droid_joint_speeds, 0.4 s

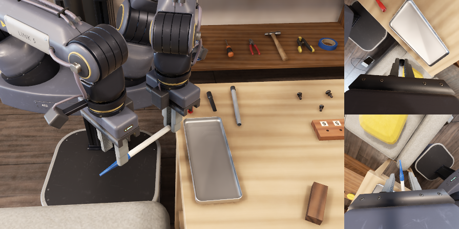R joints -36 66 23 46 -34 88 -79, 484 182 136, 0 0 -100, -71 -71 0, 38. L joints 13 8 8 113 -25 59 -37, 375 291 105, 0 0 -100, 71 71 0, 13. Torso joints 428. Camera 914 294 647, -72 0 -69, -1 100 1

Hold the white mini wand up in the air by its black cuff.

[-0.02, 0.05, -0.01, 0.10, -0.01, -0.13, 0.08, 0.66, 0.00, 0.00, 0.00, 0.00, 0.00, 0.00, 0.00, 1.00, 0.000]
